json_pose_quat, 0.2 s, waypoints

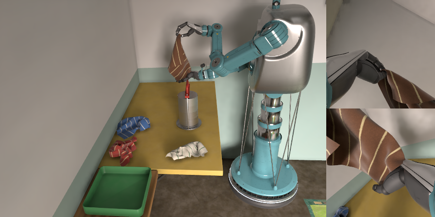R 579 25 166, 72 63 -29, 66 -75 0, 21, tips 15 28 124, 21 64 125, 4 64 125. L 566 20 457, 81 30 -51, -48 -17 -86, 0, tips 16 -42 122, 21 -56 124, 4 -57 124. Base. Camera 118 1585 865, 31 -82 -48, -95 -31 -8
{"right": {"position": [0.579, 0.025, 0.166], "rotation": [0.208, -0.752, -0.282, -0.558], "gripper": 0.021, "thumb": [0.015, 0.028, 0.124], "index": [0.021, 0.064, 0.125], "middle": [0.004, 0.064, 0.125]}, "left": {"position": [0.566, 0.020, 0.457], "rotation": [0.409, -0.712, 0.497, -0.282], "gripper": 0.000, "thumb": [0.016, -0.042, 0.122], "index": [0.021, -0.056, 0.124], "middle": [0.004, -0.057, 0.124]}, "base": [0.000, 0.000, 0.000]}

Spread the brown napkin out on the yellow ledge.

{"right": {"position": [0.578, 0.025, 0.166], "gripper": 0.015, "thumb": [0.015, 0.031, 0.125], "index": [0.021, 0.060, 0.126], "middle": [0.004, 0.062, 0.126]}, "left": {"position": [0.567, 0.020, 0.457], "rotation": [0.408, -0.712, 0.497, -0.282], "thumb": [0.016, -0.047, 0.121], "index": [0.021, -0.051, 0.122], "middle": [0.005, -0.056, 0.123]}}
